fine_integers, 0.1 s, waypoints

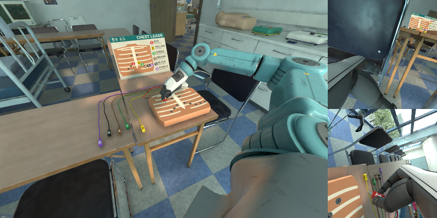R 505 -398 857, 45 7 -89, 3 100 9, 2, tips 18 35 124, 16 57 125, 6 45 63. L 208 114 569, 6 -82 -56, -100 -7 -1, 96, tips 15 12 123, 21 -106 124, 4 -106 125. Base. Head -48 42. Camera 208 -62 1187, 50 -55 -67, -74 -67 0
50498,-39829,85651,667,26704,1157,161,1786,3455,12409,1588,5746,12517,648,4486,6265,20828,11427,56867,16936,-15987,9103,9600,1516,1194,12311,2122,-10562,12426,406,-10615,12531,0,0,0,-8372,7340

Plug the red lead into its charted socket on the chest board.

50246,-41043,85577,214,25815,1074,40,1872,5353,11719,1942,3922,11820,645,4485,6251,20828,11424,56864,16946,-15983,9104,9600,1514,1192,12312,2123,-10560,12426,406,-10613,12531,-27,57,-1,-8367,7341
